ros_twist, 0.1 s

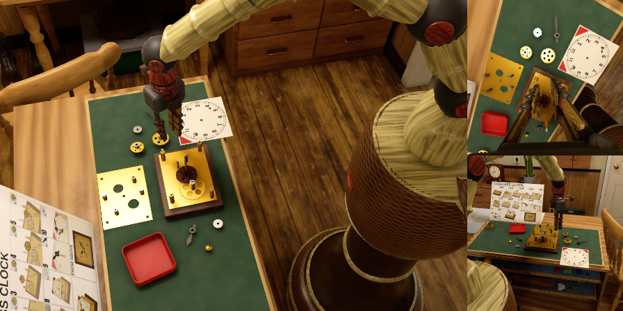R 696 -98 153, 1 0 -100, -76 -65 -1, 25. Base. Camera 556 718 1220, -3 -57 -82, -100 1 3

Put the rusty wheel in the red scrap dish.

twist: {linear: {x: -0.108, y: 0.181, z: 0.066}, angular: {x: 0.00, y: 0.00, z: 0.00}}
gripper: {position: 0.025}
cmd_vel: {linear: {x: 0.000, y: 0.000}, angular: {z: 0.00}}
